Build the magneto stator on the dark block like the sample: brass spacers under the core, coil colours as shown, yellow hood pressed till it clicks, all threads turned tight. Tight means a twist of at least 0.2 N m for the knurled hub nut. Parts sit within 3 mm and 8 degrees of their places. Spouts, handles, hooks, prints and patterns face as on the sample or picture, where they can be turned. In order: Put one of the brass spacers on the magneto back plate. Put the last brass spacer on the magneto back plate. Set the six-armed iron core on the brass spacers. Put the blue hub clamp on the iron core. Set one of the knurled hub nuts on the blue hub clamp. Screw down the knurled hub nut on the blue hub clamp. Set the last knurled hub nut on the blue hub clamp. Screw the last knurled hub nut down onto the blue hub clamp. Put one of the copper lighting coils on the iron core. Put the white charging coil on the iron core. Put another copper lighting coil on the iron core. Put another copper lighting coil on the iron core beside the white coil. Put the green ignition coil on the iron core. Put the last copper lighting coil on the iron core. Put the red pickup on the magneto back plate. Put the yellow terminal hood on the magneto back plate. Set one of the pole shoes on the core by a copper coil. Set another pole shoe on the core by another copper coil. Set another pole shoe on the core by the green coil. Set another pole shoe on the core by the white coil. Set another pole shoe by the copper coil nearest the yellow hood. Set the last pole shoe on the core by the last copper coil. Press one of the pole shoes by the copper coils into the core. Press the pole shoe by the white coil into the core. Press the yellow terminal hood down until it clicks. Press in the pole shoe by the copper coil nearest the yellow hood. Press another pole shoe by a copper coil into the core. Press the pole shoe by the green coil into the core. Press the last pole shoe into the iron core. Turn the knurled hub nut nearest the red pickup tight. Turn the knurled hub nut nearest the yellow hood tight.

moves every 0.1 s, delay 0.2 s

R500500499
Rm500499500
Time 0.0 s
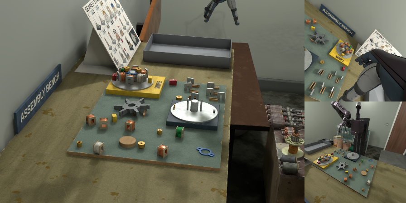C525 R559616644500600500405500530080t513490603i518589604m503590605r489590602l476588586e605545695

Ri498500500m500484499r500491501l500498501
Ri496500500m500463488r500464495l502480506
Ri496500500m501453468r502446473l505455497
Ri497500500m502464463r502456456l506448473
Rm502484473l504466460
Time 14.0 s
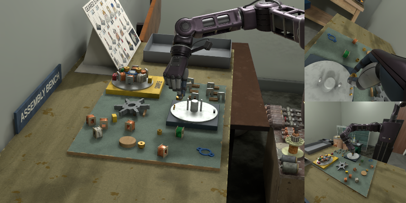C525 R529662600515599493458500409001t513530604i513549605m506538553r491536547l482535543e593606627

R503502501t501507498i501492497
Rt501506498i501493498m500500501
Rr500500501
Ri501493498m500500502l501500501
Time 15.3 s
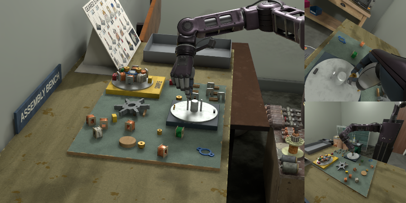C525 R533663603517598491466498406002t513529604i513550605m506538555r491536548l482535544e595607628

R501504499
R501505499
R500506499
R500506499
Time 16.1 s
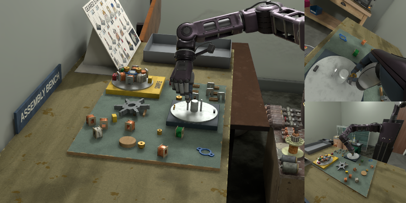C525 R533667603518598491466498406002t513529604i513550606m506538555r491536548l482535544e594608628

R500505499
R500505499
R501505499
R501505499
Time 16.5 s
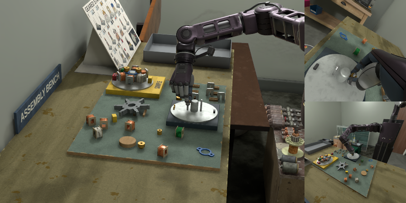C525 R533669603517598491466498406002t513529604i513550606m506538555r491536548l482535544e594609627

R500505499
R500505499
R500505499
R500505499
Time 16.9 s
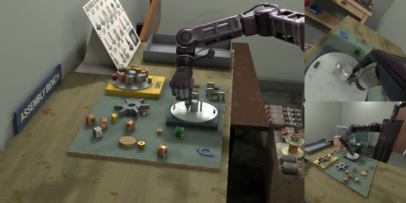C525 R533671603518598491466498406002t513529604i513550606m506538555r491536548l482535544e594610627

R500505499
R501503499
hold
R500499499t502508498i502491497
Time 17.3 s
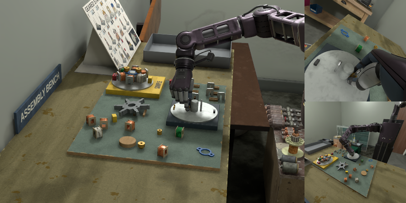C525 R533673603517598491466498406002t513529604i513550605m506538555r491536548l482535544e593611627

R500499499m500500499
Ri501491497
hold
R501500499
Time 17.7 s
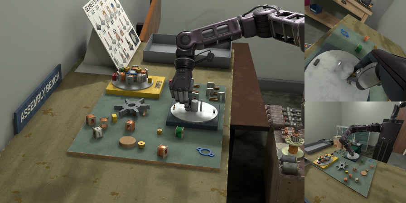C525 R533673603517598491466498406002t514529604i514549605m506538554r491536548l482535544e593611627

hold
Rt501504499i501496499
Rt500499500i500499500
Rt500498500i500502500
Rt500496500i499504500
Rt500494500i500507500m500500502r500500501l500500501
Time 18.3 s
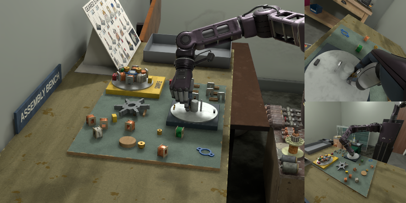C525 R533673603517598491466498406003t513528605i513550606m506538554r491536548l482535544e593611627

Rm500498503r500499504l500499503
Rt499494500i500503500m500500503r500500503
Rm500499506r500498505l501498504
R500495499t499496500
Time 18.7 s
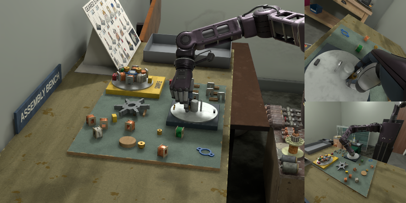C525 R533673603517598492466498406011t513523604i513557606m506537556r491535550l482534546e593611627

R501486499m500500502
R499477497t499500500m500500502r500500502l500500502
R495472493t500502500
R487476483500499501500t500501500i500501500l500500501
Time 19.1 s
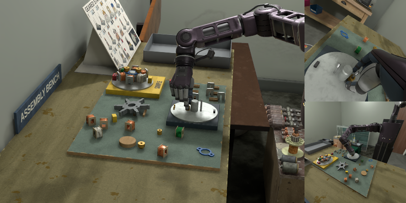C525 R533670603518598492466498406015t513519604i513557606m506536560r491534554l482533549e594610627

R477487472
R471497464501498500500
R467502461e464501486
R467503460501498501500
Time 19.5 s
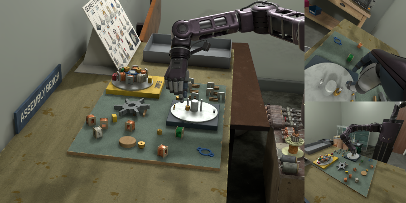C525 R525663593517598492467498406014t512521604i513558606m506536562r491534555l482533550e587608625

R468504462501499501500
R473506467501499501500
R479509474501499501500
R488513484
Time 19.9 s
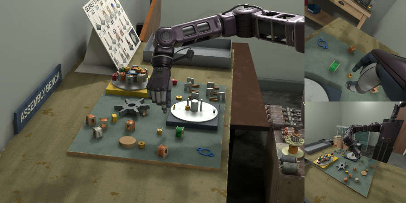C525 R514664579517598494469499405014t512521604i513558606m506536562r491534556l482533550e576609620

R495515492
R500513497
R501508499
hold
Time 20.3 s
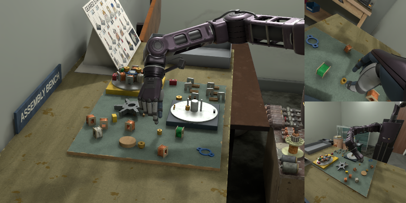C525 R509670573516599494470500405014t512521604i513558606m506536562r491534556l482533550e569613614

hold
R501500499
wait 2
R503506498
R505513497e499503500
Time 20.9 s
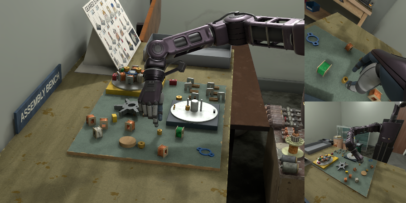C525 R509671574516599494470500405014t512521604i513558606m506536562r491534556l482533550e569614614

R504516498501500499500
R502513499t500505500i500494500
R501510499500500500500
R501507499i500493499
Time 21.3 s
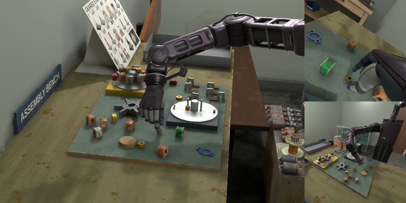C525 R510676573517598495470500405014t512521604i513558606m506536562r491534556l482533550e569615614

Rt500504500i500493499
Rt500504500i501494500
Ri500497500
Rt501504499i501496499
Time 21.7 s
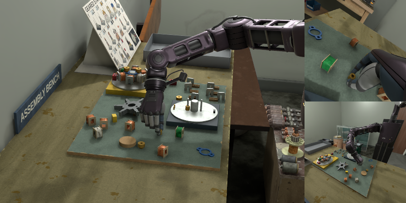C525 R510679573517598495470500405005t513525604i513551605m506536562r491534556l482533550e569616613

Rt501510497i501491496m500500498r500500498l500500498
Rt502515495i503487494m500500497l501500498
R501498499t501512496i502490496r500500497
R503492500t501508498i501493498m500500497l501501498
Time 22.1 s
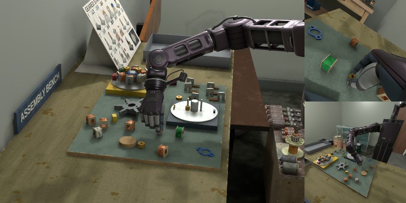C525 R510679573517598495470500405002t513527604i513548605m506536561r491534555l482533549e569616613

R507484504t501506499i500495499m500500497r500500498
R518481513500501500500i500494498r500500498l500500498
R529481522m500500498r500500498l500500498
R536482528500501500500t501507498i501492498m500501498r500500498
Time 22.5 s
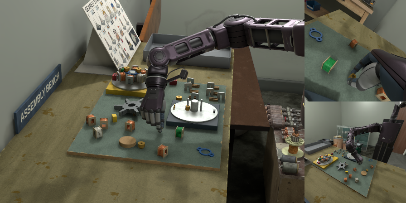C525 R512675575517598495470500405002t513528604i514549605m506536557r492534552l482534547e572614617

R538482530500502500500t501509497i502492497r500500498l500500498
R538483529t501511496i502490496m500500498r500501498l500501498
R538483529t501512496i502489496m500500498e542486515
R536484528500501499500t501513495i501488495r500501498
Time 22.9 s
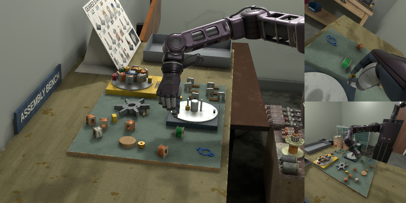C525 R524669585516599494468500405003t513528605i514548605m506537555r492534550l482534545e585611624

R533486525500502499500t502514495i502486494m500501499l500501499
R525491519r500501499
R516496512t502511497i502488496
R507500505t501507498i500493498m500500499r500501499
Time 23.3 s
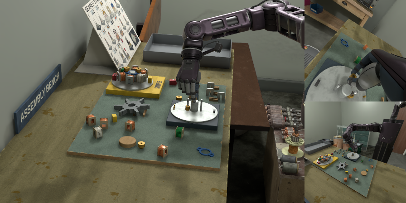C525 R539662597516599494466500406001t513529604i513548605m506537553r492535548l482535543e601606629

R502502501t501505499i500495499m499500500r500501500
Ri501494498m500500501r500500501l500500501
hold
Rl501499501
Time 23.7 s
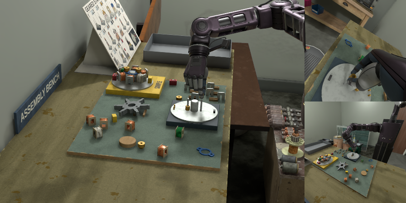C525 R543662601517598494465500406003t513528604i513549606m505538553r492536547l482535543e605605630

hold
hold
R500500498499500500500
R500500498498500499500
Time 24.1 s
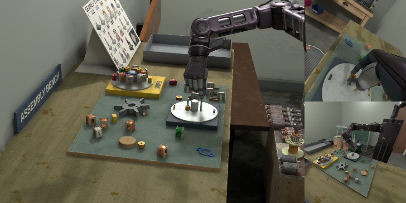C525 R543662601517598494465500406003t513527605i514548605m506538554r492536548l482534544e605605630

R500501498498500499500
R500501498
R501502498
R501502499
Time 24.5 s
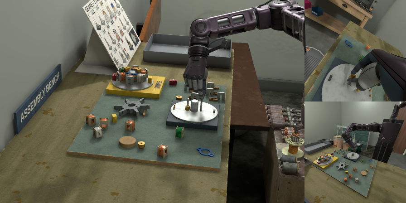C525 R543662600518598492465498406003t513527605i514548605m506538554r492536548l482534544e605606630

R500503499
R500505499
R500506499
R500505499
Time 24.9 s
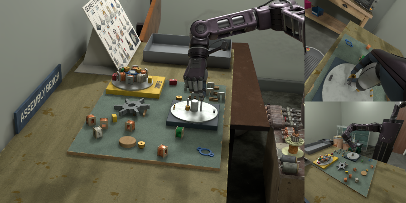C525 R543664600518598492465498406003t513527605i514548605m506538554r492536548l482534544e605606630

R500505499
R500505499
R500505499
R500505499
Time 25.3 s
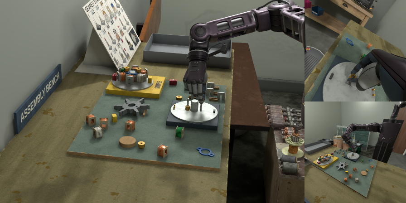C525 R543666600518598492465498406003t513527605i514548605m506538554r492536548l482534544e604607630

R500506499
R500506499
R500505499t502507498m500499501
R501505499
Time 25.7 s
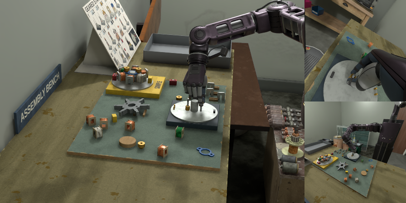C525 R543669600518598492465498406003t513527605i514548605m506538554r492536548l482534544e604608630

R501505499
R500505499
R500505499
R500505499
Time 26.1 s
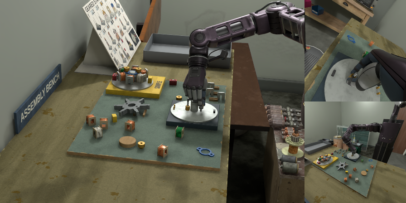C525 R543671600518598492465498406002t514527604i514548605m506537555r492536548l482534544e603608630

R500505499
R500505499
R501499499t500509497i501492497
Rm500501499r500500499l500501500
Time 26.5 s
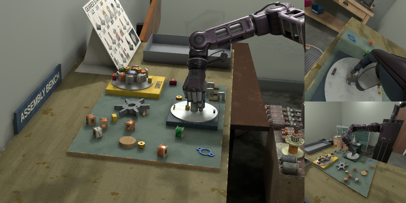C525 R543672600517598492465498406002t514527604i514548605m506537555r492536548l482534544e603609630

hold
Rm500501498l500501499
hold
hold
R500500499501500502500t501510497i502490496r499501499
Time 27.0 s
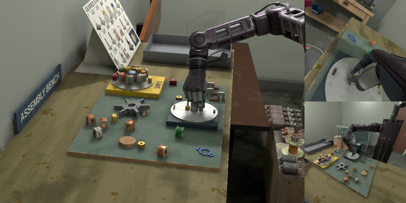C525 R543672600517598492465498406002t513528604i513548605m506538553r492536548l482535543e603609630

R500500499502500505500t500510497
R501500498503501508500i501490497
R502501498504501509500t500506498i500494498
R502501498503500508500m500500501r500500501l500499501
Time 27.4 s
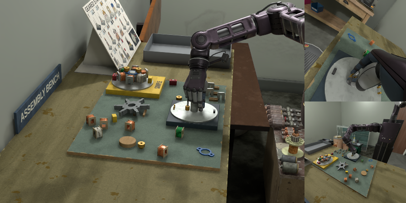C525 R543672600512599494465498406002t513528604i514548605m506538553r491536547l482535543e606609630

R501502499502500505500i501494498r500499501
R500502499501500503500
R500502499
R500503499t500508498i501492498
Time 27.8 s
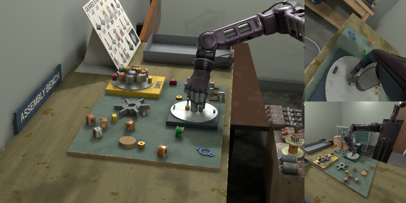C525 R543673600504600497465498406003t513528604i513548605m506538553r491536548l482535544e609608630

R500500499t501510497i502491497
R500499499t501511497i502490496r500501499
Rl500501499
Rm500500499
Ri501491497
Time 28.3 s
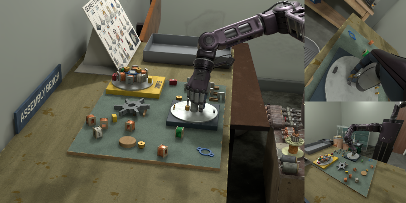C525 R543673600503600497465498406002t513528604i514547605m506538553r491535548l482534544e609608630

hold
R500500499t500507498i500494498
Rt500501500i500498500
Rt500498500i500501500m500500501
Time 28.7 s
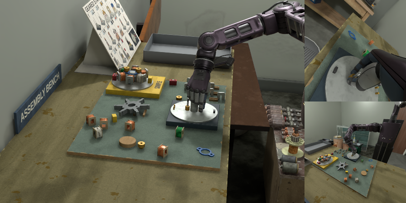C525 R543673600503600497465498406002t513528604i514548605m506538553r491536547l481535543e609608630

Rt500496500i500503500
Rt500494500i500507500r500500501l500500501
Rt500494500i500508500m500499504r500498503
Rt500498500m499498507r500499503l500499503
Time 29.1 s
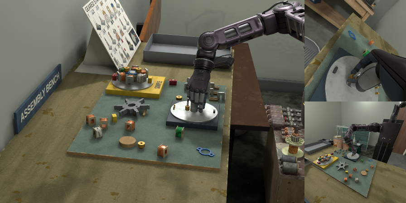C525 R543673600503600497465498406008t513524604i513551605m506538553r491536547l481535543e609608630

Ri499502500m499499506r500499505l501498505
R501497499m499500505l501499503
R501487499i499500500m500500506r500500503
R498477499500502500500m500501506r500500502l500500501
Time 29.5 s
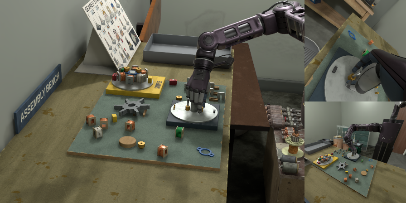C525 R543673600503600497465498406012t513522604i513557606m505536559r491535552l482534547e609608630

R488473501501506500500
R475477504502513499500t500492500i500508500m500501500
R460489507503521499500t500480500i500520500m500500498r500500501l500500501
R449501509503528498500t500476500i500523500
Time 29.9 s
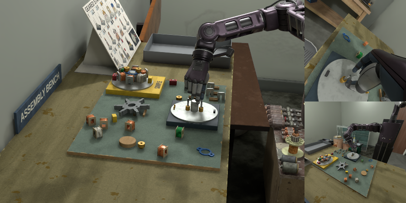C525 R538663601503600498457499410014t513521604i513558606m505537564r491535554l481534548e608606630

R444507510503531498500r500499501
R443509510503531498500e461500492
R443509510503531498500e458499489
R444508511503531497500
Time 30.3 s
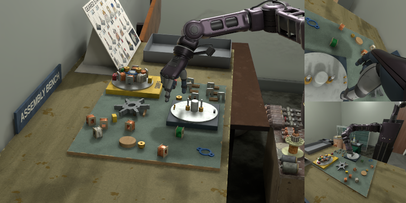C525 R517665605506600500425505434048t513498604i512581606m505537562r491534555l481534549e594607628

R445508511502530497500
R450508510502527498500
R463508507502521498500
R477507504502514499500
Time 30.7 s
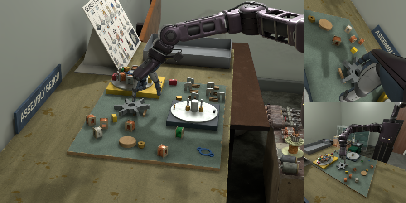C525 R497668609510599499407509466050t513497604i512581606m505537562r491534555l481534549e581608623

R490505502
R497503500
hold
hold
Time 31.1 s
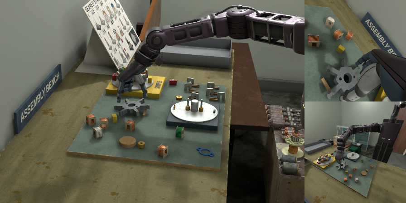C525 R489671611512599498402511482050t513497604i513581606m505537562r491534555l481534549e571609617

R501505499500500500500
R502511499
R501513499
R501511499500500500500t500506500i500496500l501499501
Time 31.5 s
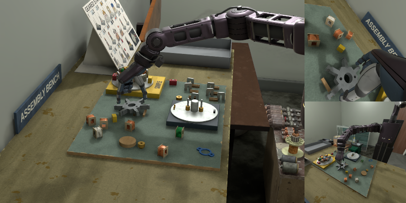C525 R489672610512599498402511482050t513497604i513581606m505537562r491534555l481534549e570610616

R501509498
R501506499t500506500
R501503499t500505500i500497500
Rt500505500i500496500
